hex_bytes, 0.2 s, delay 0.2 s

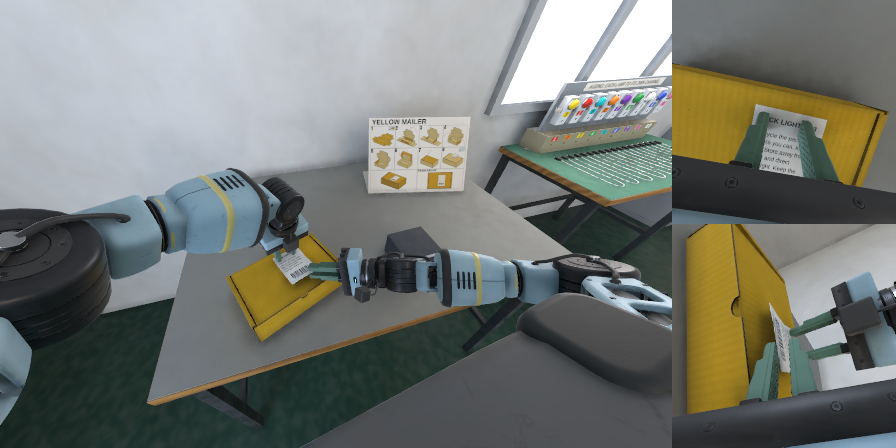R -54 458 335, -96 19 19, -15 -97 20, 12. L -137 465 396, -14 98 17, 79 0 62, 32. Base. Head -22 42. Camera 554, 0 67 74, 100 0 0

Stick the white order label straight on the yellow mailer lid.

82D7EB7C0800800800E37800800800800800800B57800800800800800
